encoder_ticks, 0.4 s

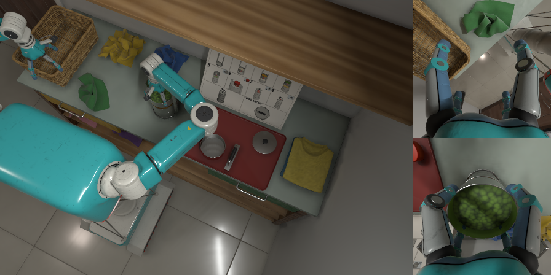R joints 79 44 -70 99 87 -90 26, 458 -142 147, 1 -1 -100, 71 70 0, 104, tips 0 -59 123, 59 0 123, 0 58 123, -58 0 124. L joints 65 77 -36 128 -73 107 -21, 339 298 275, -1 0 -100, 0 -100 0, 126, tips 0 73 123, 73 0 123, 0 -73 123, -73 0 123. Torso joints 446. Base. Camera -44 -583 1330, 31 14 -94, 40 -92 0
2951,2550,1250,3178,3035,1027,2345,104,0,-59,123,59,0,123,0,58,123,-58,0,124,2791,2920,1639,3501,1216,3260,1803,126,0,73,123,73,0,123,0,-73,123,-73,0,123,446,0,0,2048

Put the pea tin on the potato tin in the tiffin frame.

2940,2545,1244,3177,3023,1036,2346,89,-1,-40,124,29,1,122,-5,27,121,-27,1,122,2791,2921,1639,3502,1217,3260,1804,126,0,73,123,73,0,123,0,-73,123,-73,0,123,446,0,0,2048
